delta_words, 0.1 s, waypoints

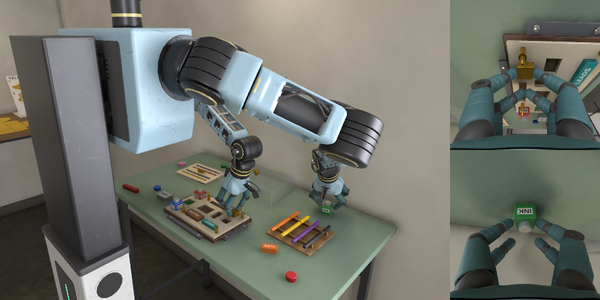R 336 515 919, 25 85 46, -87 0 49, 33, tips 19 -25 131, 19 24 130, -19 24 130, -19 -25 130. L 15 519 882, -20 96 21, -70 0 -71, 19, tips 19 18 131, 19 -18 131, -19 -6 127, -19 7 127. Base. Camera 557, 0 35 94, 100 0 0

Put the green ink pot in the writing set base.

R right 0 tipaway 0 close 7t500504500i500497501m500498500r500502500 L down 1 tipaway 0 open 8t500505500i500495500m500495500r500505500 B500500500
